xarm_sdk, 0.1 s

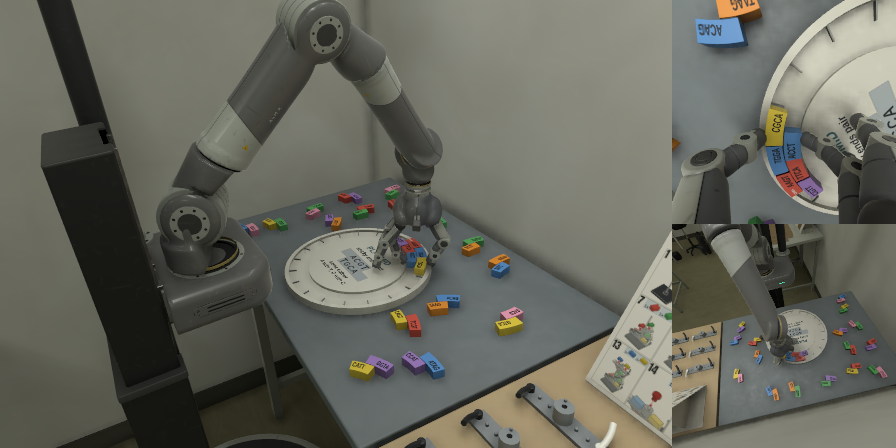R 550 -3 48, -2 2 -100, -77 64 3, 44, tips 0 -35 176, 30 94 176, 0 32 178, -30 94 177. Base. Camera -64 -889 720, 37 80 -47, 88 -46 -9
arm.set_servo_cartesian([549.6, -3.5, 47.5, 178.2, 0.2, -129.6])
arm.set_gripper_position(243)
arm.move_thumb(0.0, -35.3, 175.7)
arm.move_index(30.3, 94.4, 176.3)
arm.move_middle(0.0, 31.7, 177.6)
arm.move_ring(-30.3, 94.4, 176.6)
base.move(0.0, 0.0, 0.0)

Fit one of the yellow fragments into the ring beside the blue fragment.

arm.set_servo_cartesian([549.7, -3.4, 44.4, 178.2, 0.2, -129.6])
arm.set_gripper_position(162)
arm.move_thumb(0.0, -24.7, 173.0)
arm.move_index(30.3, 94.2, 176.3)
arm.move_middle(0.0, 17.0, 173.5)
arm.move_ring(-30.3, 94.3, 176.7)
